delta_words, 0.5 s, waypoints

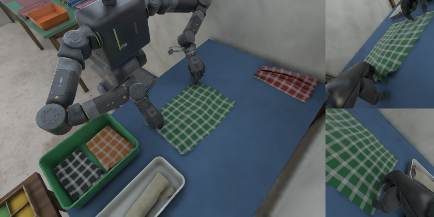R -121 716 473, -19 97 16, 72 25 -65, 26, tips 15 19 125, 15 76 126, 6 43 74, -10 40 65, -22 40 57. L 98 717 746, 8 99 -7, -34 9 93, 25, tips 15 -19 125, 15 -75 126, 6 -43 72, -10 -40 65, -21 -40 57. Base. Camera 740, -9 79 61, 99 12 0

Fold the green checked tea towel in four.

R right 4 up 35 near 5 tipnear 5 tipright 6 open 1t500499500i500499500m500500500r500500500l501499503 L right 5 up 36 near 5 tipaway 3 ccw 6 tipleft 3 open 2t500501500i500499500m500499502r500500501l500501502 B500500500
